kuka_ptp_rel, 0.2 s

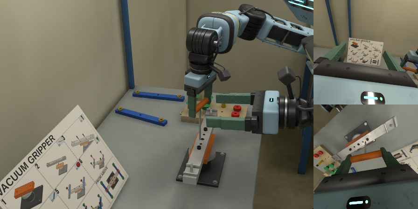R joints 138 -3 -96 65 -69 94 94, 517 61 270, 2 -2 -100, 46 89 -1, 83. L joints 23 80 39 138 56 -53 -140, 472 370 437, 99 -15 -8, -16 -98 -9, 110. Torso joints 415. Base. Camera 487 1050 825, 14 -86 -48, -99 -14 -5

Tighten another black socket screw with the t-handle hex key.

R: PTP_REL {A1 -0.98, A2 1.82, A3 2.45, A4 1.78, A5 -1.61, A6 1.66, A7 -21.80}
R: GRIP(73.0)
L: PTP_REL {A1 0.00, A2 -0.14, A3 0.10, A4 0.02, A5 0.10, A6 -0.07, A7 -0.16}
